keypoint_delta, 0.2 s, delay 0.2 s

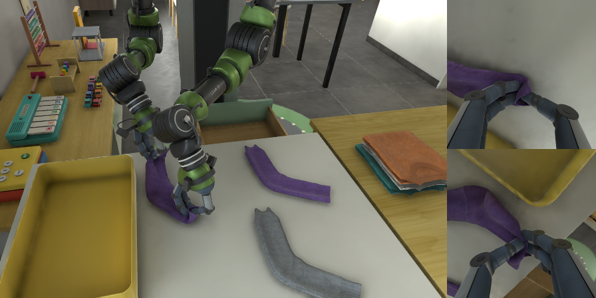R -171 585 661, 7 100 -6, -80 9 59, 0, tips 0 -2 140, 12 7 144, -12 7 144. L -51 620 498, -10 99 -6, 84 5 -54, 1, tips 0 6 138, 12 -12 143, -12 -12 142. Base. Camera 1416, 3 64 77, 100 -4 0

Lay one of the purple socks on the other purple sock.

R500500500504499497496500503t500519488i500481490m500480490 L495501502495499505502499501t500487495i500515495m500514496 B500500500
